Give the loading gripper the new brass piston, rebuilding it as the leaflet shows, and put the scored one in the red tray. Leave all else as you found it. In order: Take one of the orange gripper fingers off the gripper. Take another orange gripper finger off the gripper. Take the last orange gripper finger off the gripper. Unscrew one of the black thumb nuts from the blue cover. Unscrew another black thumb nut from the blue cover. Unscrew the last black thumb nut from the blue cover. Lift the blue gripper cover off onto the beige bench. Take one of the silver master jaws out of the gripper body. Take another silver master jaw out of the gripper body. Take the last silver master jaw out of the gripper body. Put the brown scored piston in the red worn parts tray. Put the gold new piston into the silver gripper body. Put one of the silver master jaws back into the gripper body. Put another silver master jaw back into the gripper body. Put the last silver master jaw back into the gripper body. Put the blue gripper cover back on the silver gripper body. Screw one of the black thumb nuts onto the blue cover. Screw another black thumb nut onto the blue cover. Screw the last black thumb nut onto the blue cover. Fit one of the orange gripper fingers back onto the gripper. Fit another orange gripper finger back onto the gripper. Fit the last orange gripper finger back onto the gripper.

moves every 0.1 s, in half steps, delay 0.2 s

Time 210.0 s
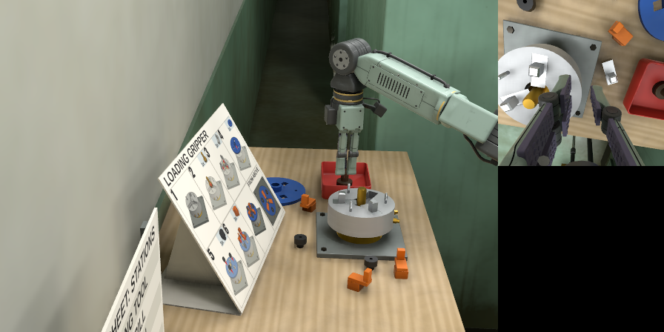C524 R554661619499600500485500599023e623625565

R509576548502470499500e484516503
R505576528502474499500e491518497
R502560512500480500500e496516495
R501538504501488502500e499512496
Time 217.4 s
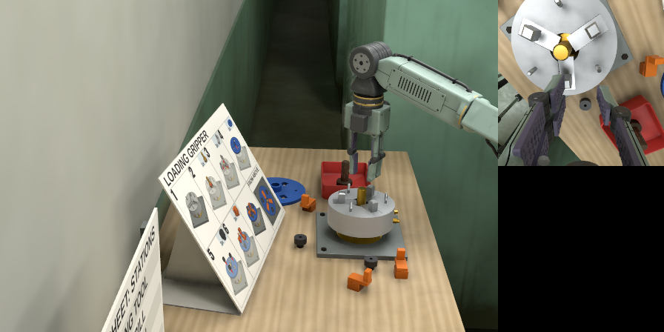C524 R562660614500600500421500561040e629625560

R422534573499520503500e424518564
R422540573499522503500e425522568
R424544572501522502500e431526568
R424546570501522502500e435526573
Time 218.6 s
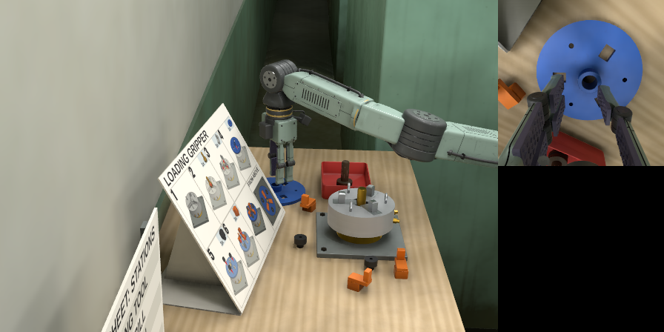C524 R518683656501600500455501589039e590638605

R500502500501500502500
hold
hold
R501512502
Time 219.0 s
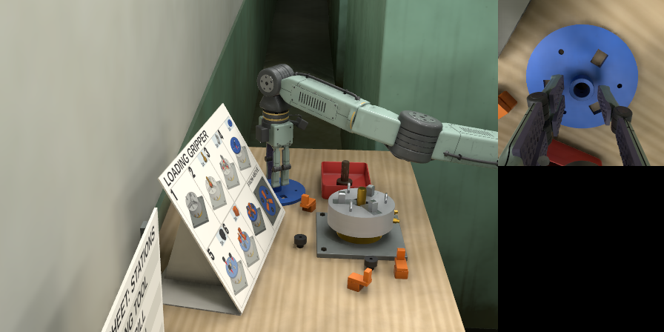C524 R517686657500600499456501590039e589640606

R501522502
R501528502
R500522500
R500514500
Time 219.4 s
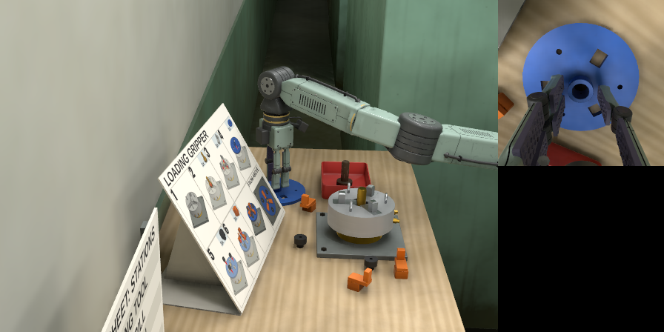C524 R517688658500600500456500590039e589641605

R500506500
hold
R500500500500500500481
hold
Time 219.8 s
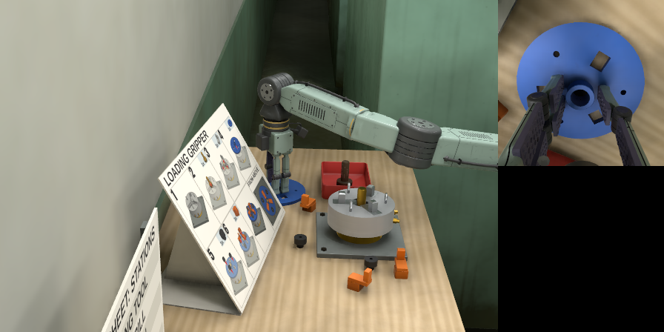C524 R517691658500600500456500590039e589643605

hold
hold
hold
hold
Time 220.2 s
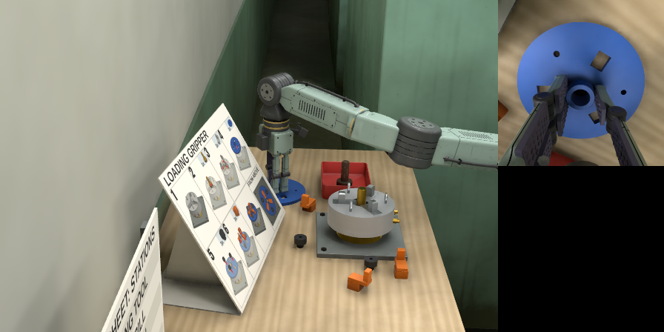C524 R517691658500600500456500590031e589643605

hold
hold
hold
hold
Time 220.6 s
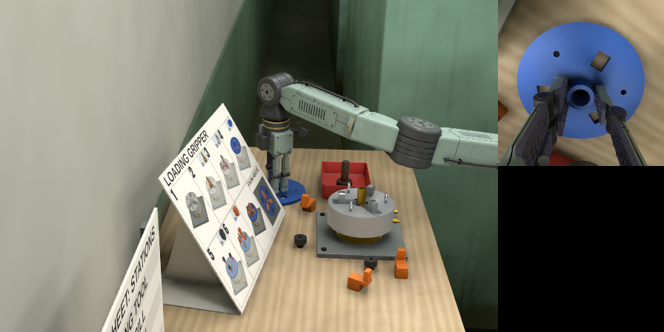C524 R517691658500600500457500590030e589643605

R500486500
R500470500
R503438497e507464508
R510412491
R516396478
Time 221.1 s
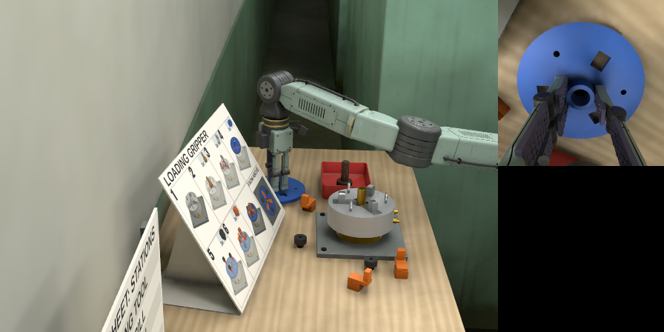C524 R517689658500600500456500590030e589642605

R527398466
R539406450e532452461
R550418438e539456446
R557434427e545464431
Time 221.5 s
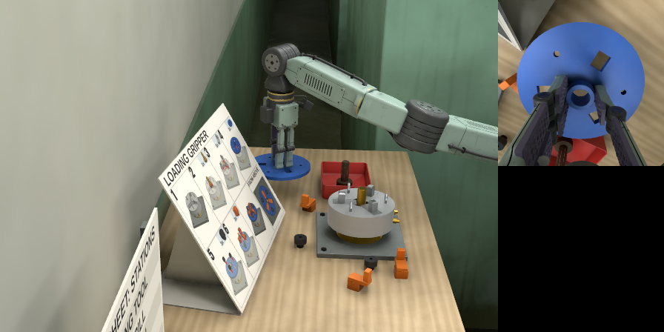C524 R520670654499600500456500590030e592632604

R561450422e551476423
R567462414e558482417
R570474411e563490415
R569486413e566496418
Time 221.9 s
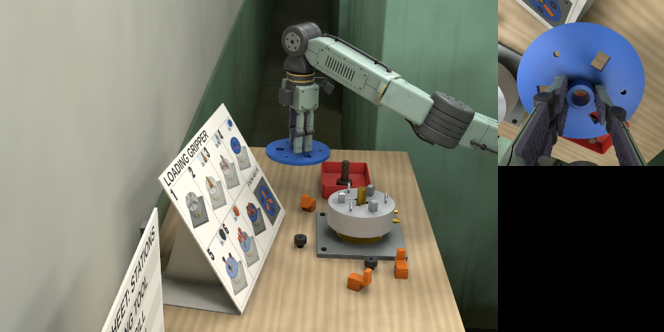C524 R531656640499600500456500590030e601625591

R568494411e570502421
R572502410e574508422
R570508411e575514426
R566516416e573520433
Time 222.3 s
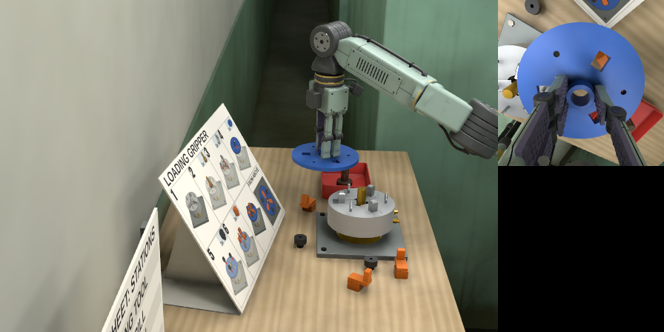C524 R545653622499600499457500590030e615624573

R560524424e568524443
R542528447e548522460
R523524472e526518477
R508516491e508508491
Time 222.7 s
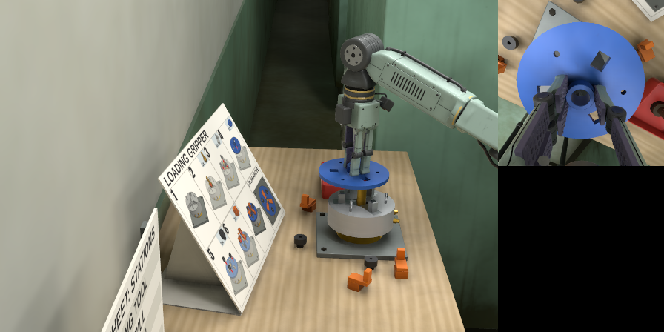C524 R557655606499600499456500590030e630627559

Re502500499
R500498500
hold
hold
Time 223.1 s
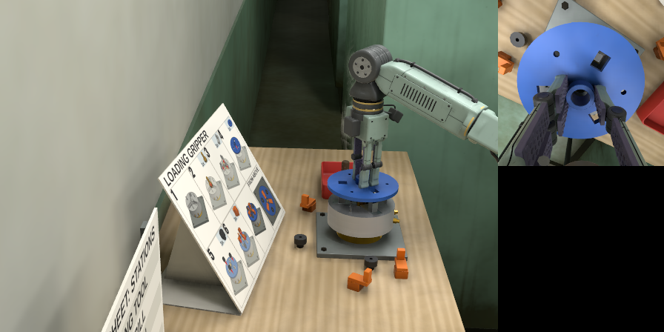C524 R562660601500600499456500590030e633630556

hold
R500500500
R500502500
R500506500
R500510500
R500514500
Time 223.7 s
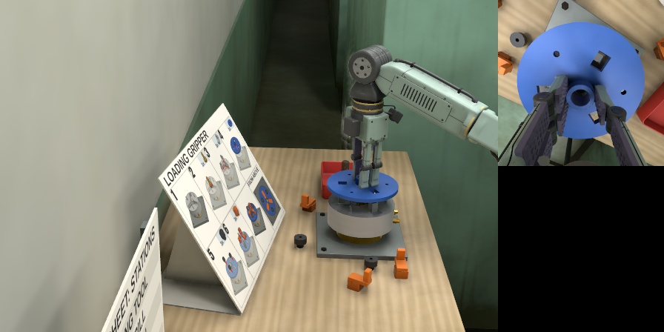C524 R561660601500600499456500590030e633630556

R500514500
R500514500
R500512500
hold
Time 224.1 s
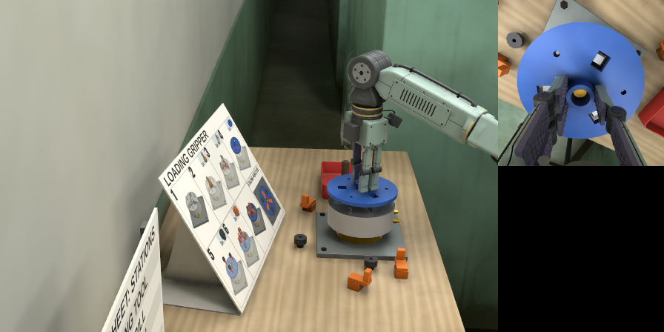C524 R561663601500600499456500590030e633631555

R500500500
hold
hold
R500504500
R500512500
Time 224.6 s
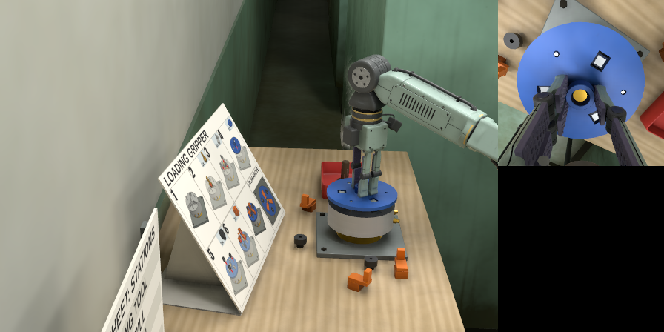C524 R561665601500600499457500590030e633632554

R500516500
R500516500
R500512500
R500510500500500500515
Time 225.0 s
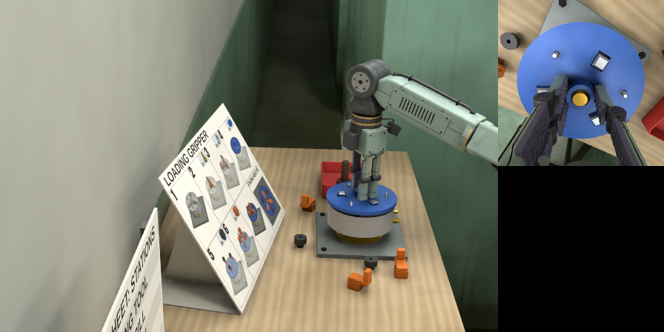C524 R561668601500600499456500590030e633634554

R500504500500500500508
hold
hold
hold
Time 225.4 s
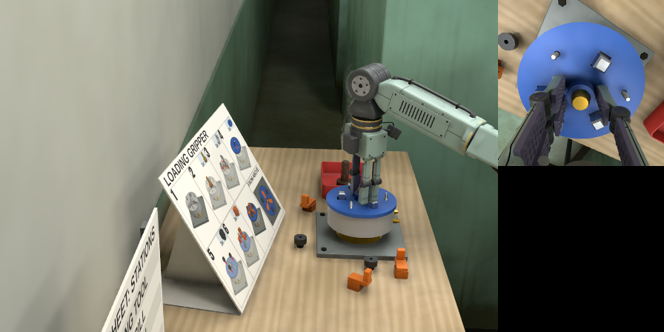C524 R561669600500600499456500590038e633635553

hold
R500488500
R498470501500500500495e499478509
R484446497
R465436488500498500500
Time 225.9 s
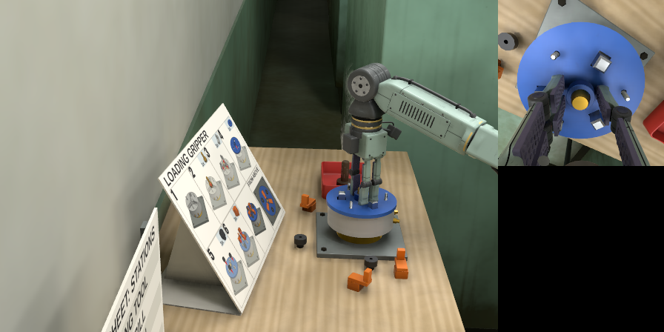C524 R561669600500600500456500590038e633635554

R433452479500494500500
R407478471500492500500
R395510468500492500500e435500546
R401538471500492500500e440510542
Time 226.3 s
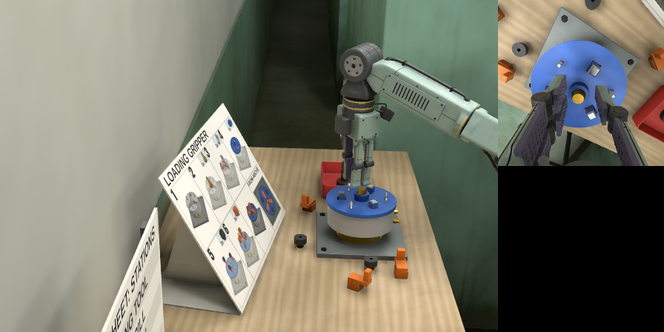C524 R554657598500600500455500589033e628629559

R416568474499492503500
R437588480499492503500
R456602487499494503500
R474600491499494503500e489544491
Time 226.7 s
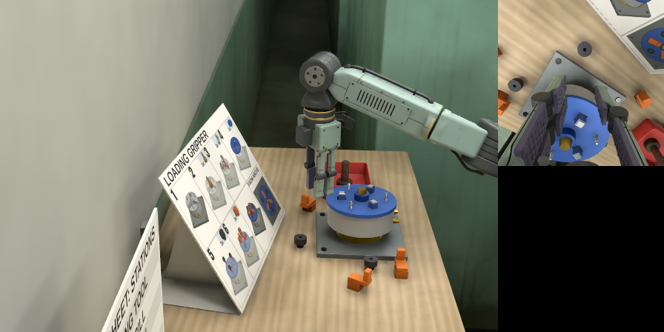C524 R535663592501600501450500586033e616632567

R488578495
R497550497498496501500
R500524500
hold
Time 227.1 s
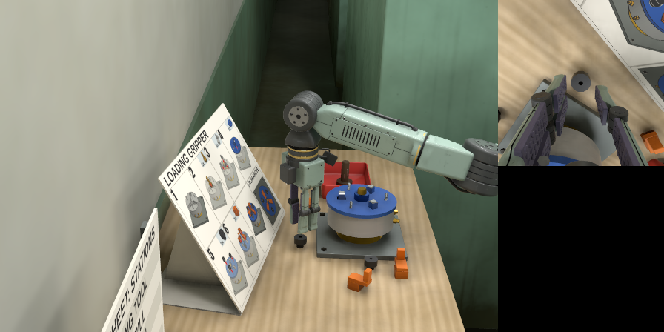C524 R528681590500600500446500584033e613641566

hold
hold
R500508500
R499516498501498502500
R499520498
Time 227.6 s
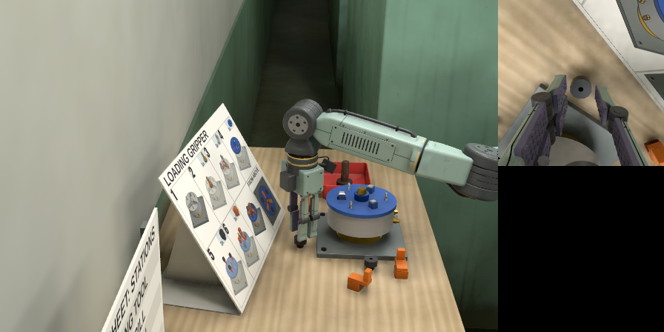C524 R528685590500600500445500584033e613642566

R500518500
hold
R500504500
hold
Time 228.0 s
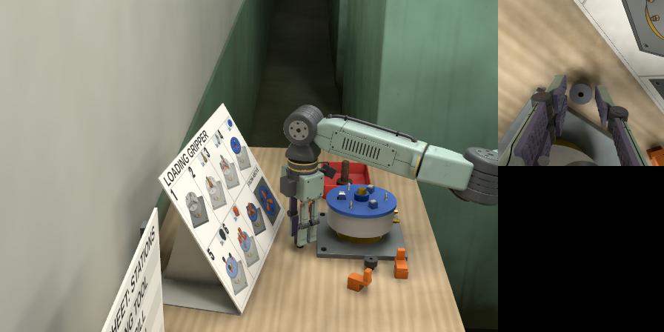C524 R528689590499600500445500583033e613644565

R500500500500500500483
hold
hold
hold
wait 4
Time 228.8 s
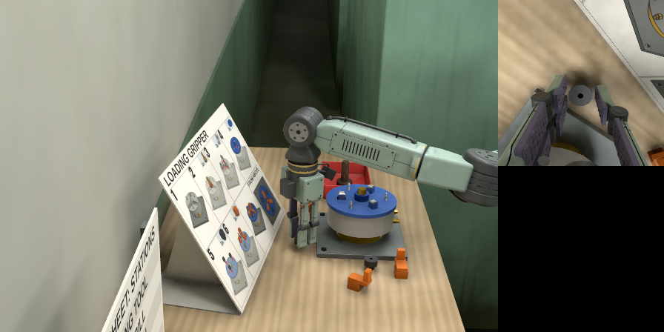C524 R528689590499600500445500583033e613645565

hold
hold
hold
hold
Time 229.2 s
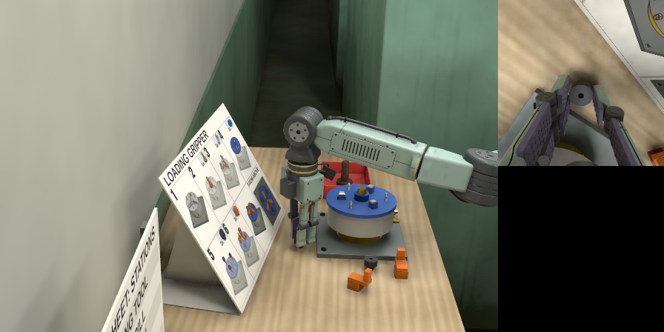C524 R528689590499600500445500583026e613645565

hold
hold
R500490500
R500474500
R502450499500498500500
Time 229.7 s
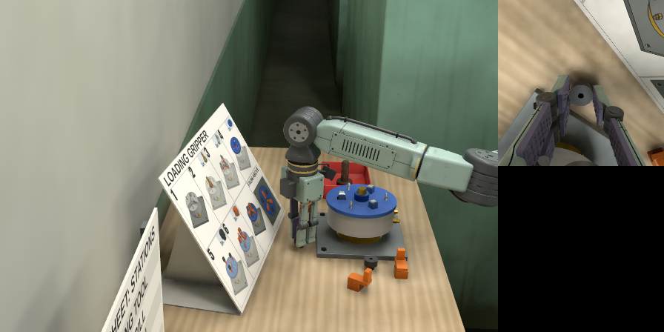C524 R528689590499600500445500583026e613645565

R506430500499494498500e500462513
R513416500499490498500e506452513
R523406501500490500500e513448508
R539408498500490500500e525452498
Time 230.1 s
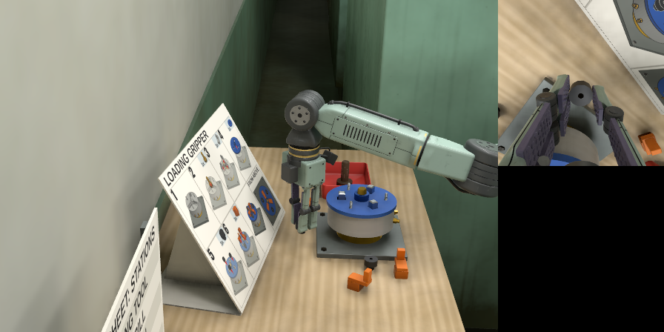C524 R529678590500600500442500582026e613640566

R552418498500490500500
R568432497500488500500
R582450499499490498500
R585480498501490497500e565488461
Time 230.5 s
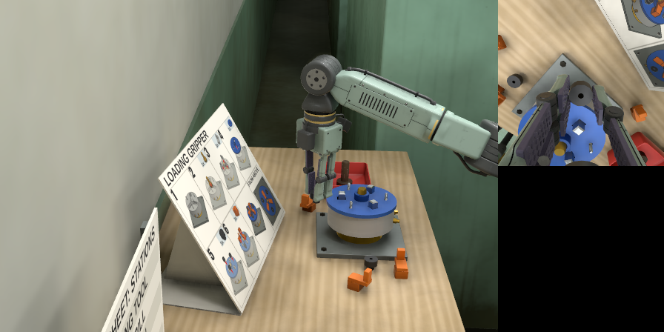C524 R537660590499600500436500577026e618631566

R573508498501492497500e559500462
R546524498e539510471
R517526501e514514485
R502518499
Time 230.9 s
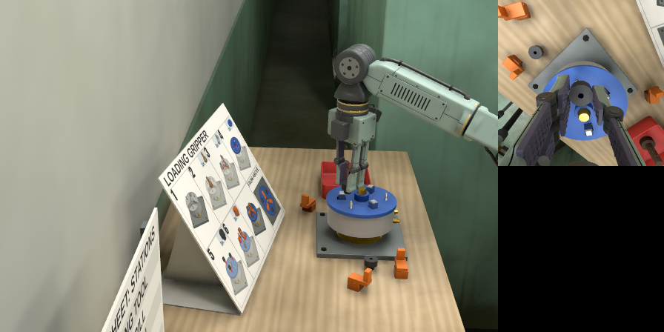C524 R553657590499600499432500573026e630627558

R498510501
hold
hold
hold
R500502500500498500500
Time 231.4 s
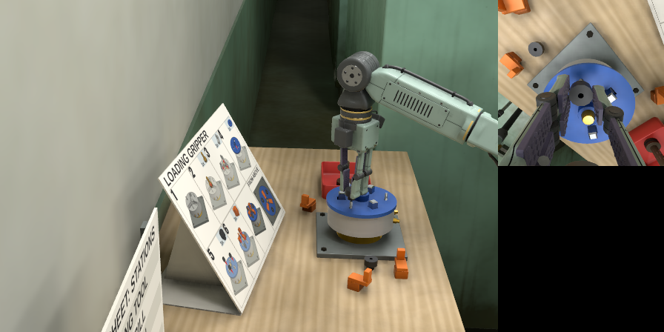C524 R554660590500600500432500573026e632629556

R499504498
R499510498
R500514500
R500518500
R500516500
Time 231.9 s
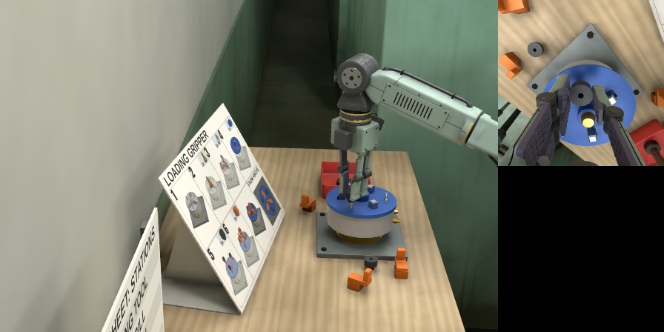C524 R554662590500600500431500572026e632630556

R500512500
hold
hold
R500502500501546502500e501504497
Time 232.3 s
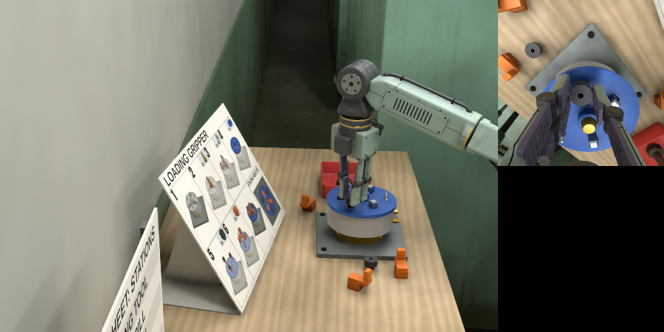C524 R554664590500600500431500572026e632632555

R500502500501592502500e506496498
R500502500500614500500e502500499
R500502500502616499500e502498499
R498502501502616499500e502498499
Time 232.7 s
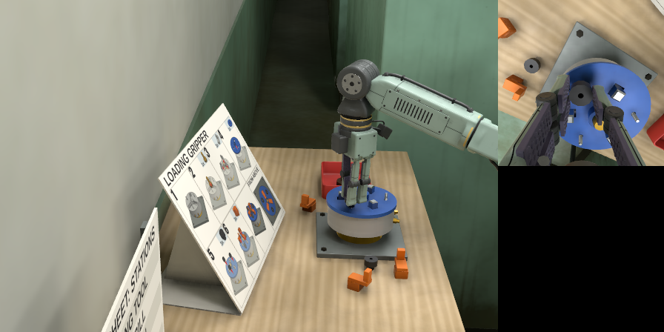C524 R554664590500600500456500590026e633632555

R500502500502618499500
R500502500502618499500e500500500
R500502500502614499500e503496501
R500502500500616500500e500502500
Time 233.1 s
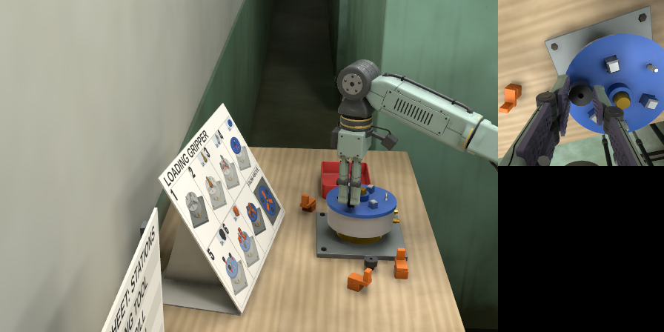C524 R554664590500600500546500589026e632632555

R497502499500618500500e498500501
R497502499502618499500e497504499
R497502499502618499500e498498501
R497502499499616498500e499498503
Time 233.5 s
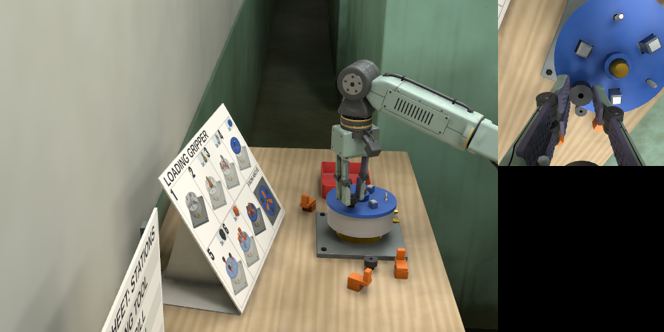C524 R554665590499600500597500526026e633632555

R497502499499618498500e494506502
R497502499500614500500e498500501
R497502499500618500500e498498501
R497502499500618500500e496500501
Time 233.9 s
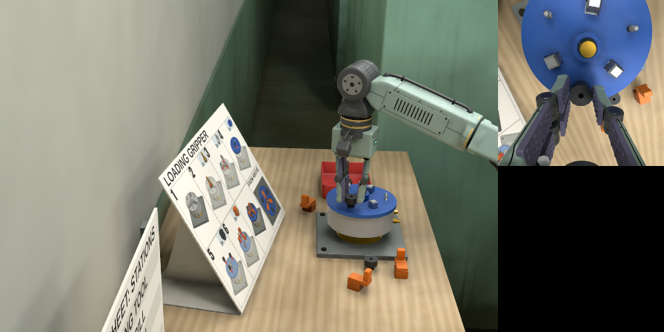C524 R554665590500600500590500456026e632632555

R497502499500618500500e499496503
R498502501500614500500e496502501
R498502501500610500500e491514499
R498502501500570500500
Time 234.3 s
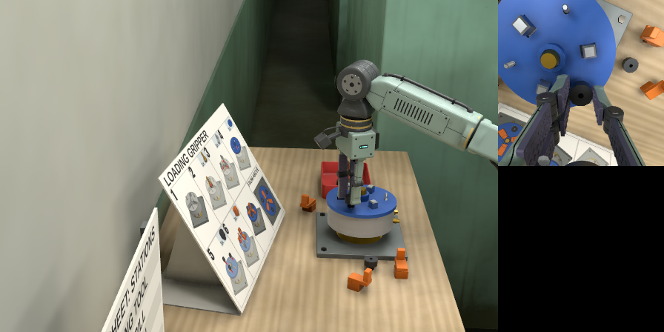C524 R554665590500600500516500401026e633632555

hold
hold
R498502501500500500500
hold
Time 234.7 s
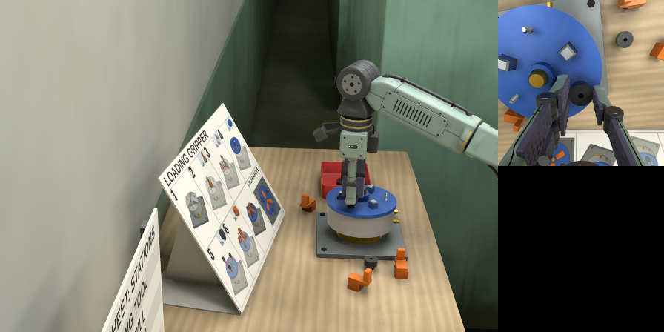C524 R554665589500600500475500403026e632634555

hold
R498502501500500500515
R498502501500500500508
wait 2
R500500500500492500500
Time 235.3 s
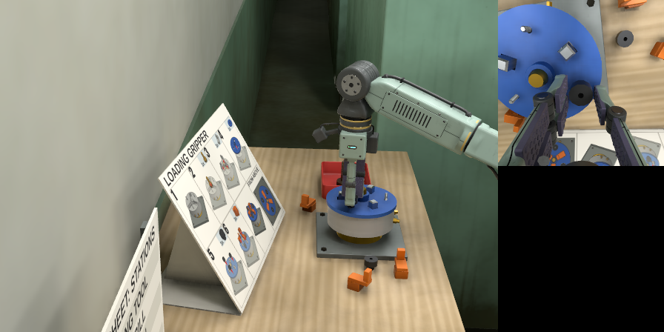C524 R554665590500600500475500403034e631634555

R500500500500454500500e505486503
R500500500500412500500
R500498500500388500500e513468507
R500498500500386500500
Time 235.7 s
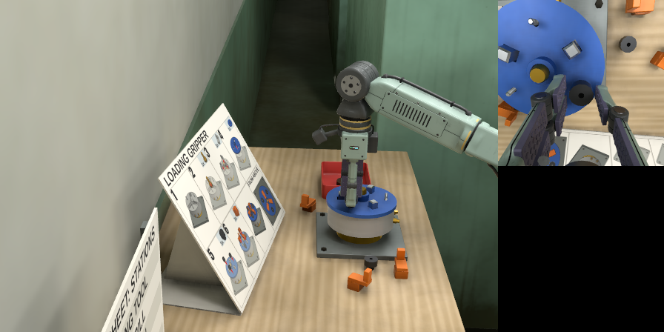C524 R554665590500600500486500401034e632633555

R499498498498386501500e513468508
R500500500500384500500e508484504
R500500500500386500500
R500500500500386500500e502498499
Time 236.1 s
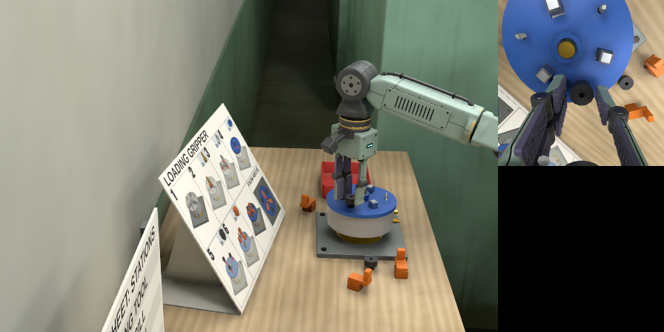C524 R554665589500600500571500429034e634627556

R500500500498384501500e499508496
R500500500498384501500
R500502500500386500500e499504498
R500500500500384500500
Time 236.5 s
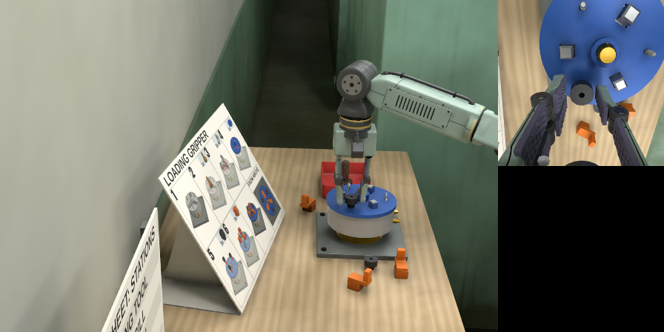C524 R554665589500600500600500493034e635627556

R500500500500384500500e500502500
R500498500498382501500e500502500
R500500500500384500500
R500500500501386502500e499502498
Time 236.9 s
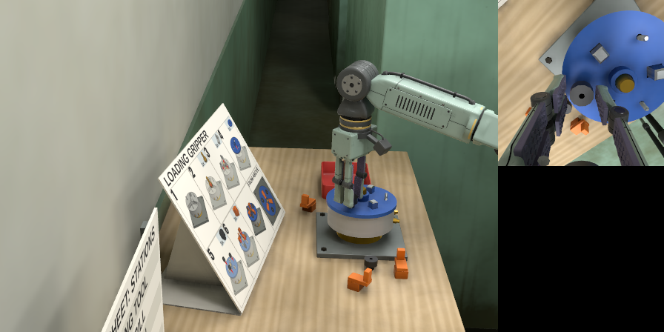C524 R554665589500600500566500575034e635626556

R500500500500386500500
R500500500500384500500e498502501
R500500500498384501500
R500500500498386501500e500500500
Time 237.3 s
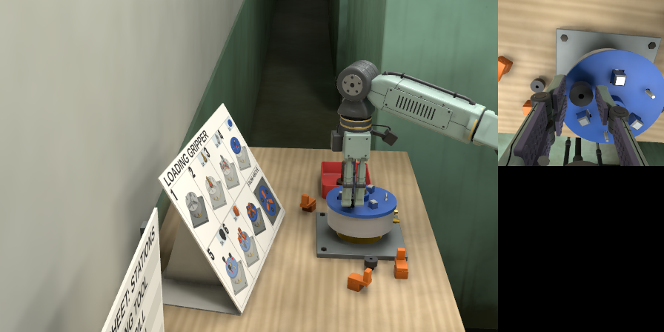C524 R554665589500600500489500599034e635627556

R500498500500384500500e497504499
R500500500501382502500
R500500500500382500500e497504499
R500500500500384500500
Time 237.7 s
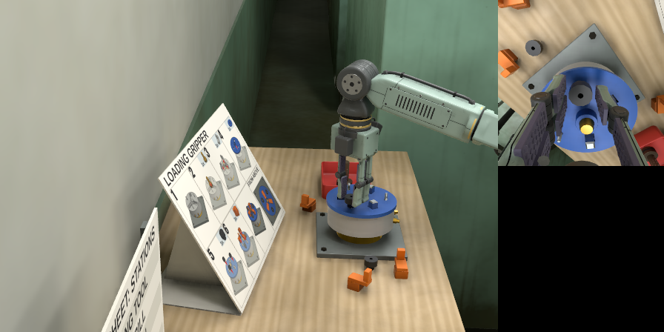C524 R554665590500600500420500561034e635627556

R498500501500386500500e496506499
R500500500498384501500
R501500502498386501500e501496502
R502500499500394500500
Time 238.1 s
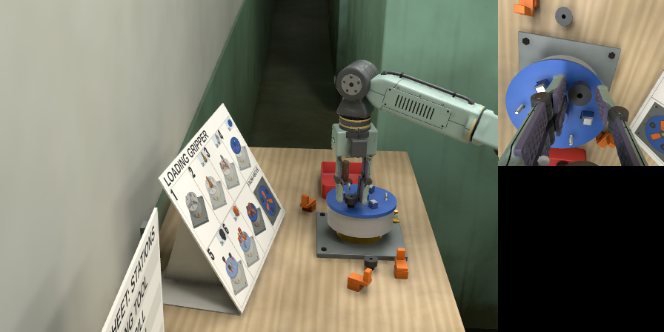C524 R554665589500600500400500492034e634627556

R500500500500428500500
hold
hold
R500500500500500500483
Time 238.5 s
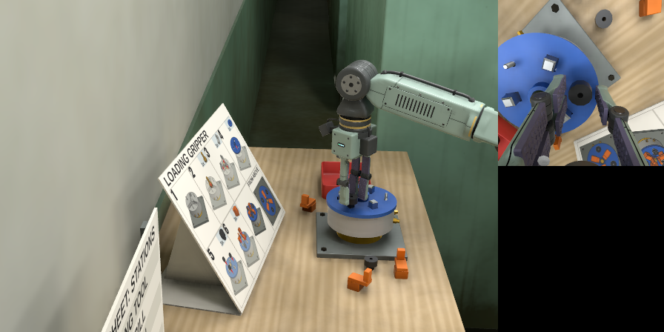C524 R554665590501600500430500428034e635625557

hold
hold
hold
hold
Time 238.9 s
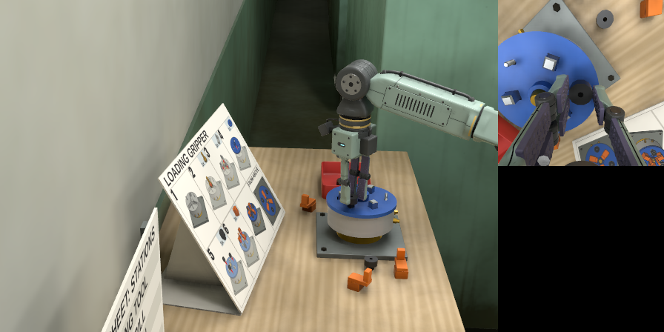C524 R554665590501600500431500428028e635625557

hold
R499500498500508500500
R499500498500546500500
R499500498500588500500
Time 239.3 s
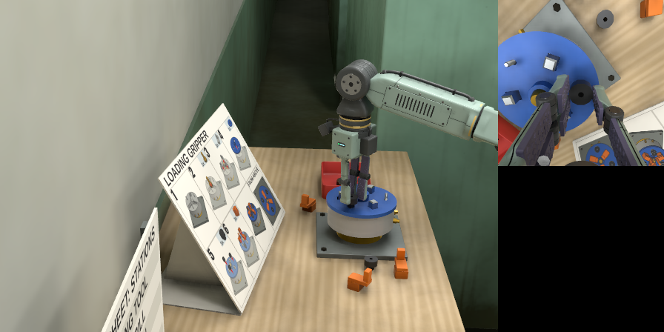C524 R554665590501600500430500428026e635625557

R499500498500610500500
R499500498502616499500e489530493
R499500498502616499500e494520495
R499500498502618499500e502500499
